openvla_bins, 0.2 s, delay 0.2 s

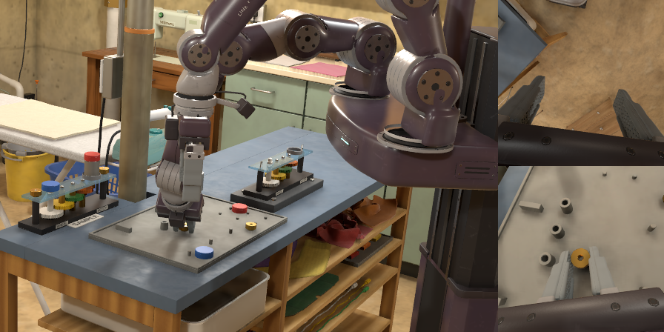R -147 133 1880, 2 51 86, 99 11 -9, 25. L -100 30 1390, -8 95 29, 13 30 -95, 94. Base. Camera 712, 8 -95 -29

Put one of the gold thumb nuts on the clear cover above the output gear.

128 129 128 128 128 128 0 128 128 128 128 128 128 255 128 128 128
